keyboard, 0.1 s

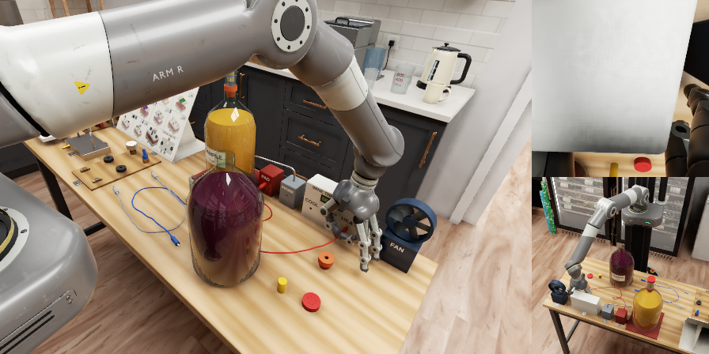R 235 568 572, -11 99 -2, 69 6 -73, 0, tips 0 -14 159, 30 97 176, 0 7 161, -30 97 175. Base. Camera 610, 3 56 83, 100 -6 0

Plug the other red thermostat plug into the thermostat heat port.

> d2 w2 index 0 -1 1 middle 0 -1 -1
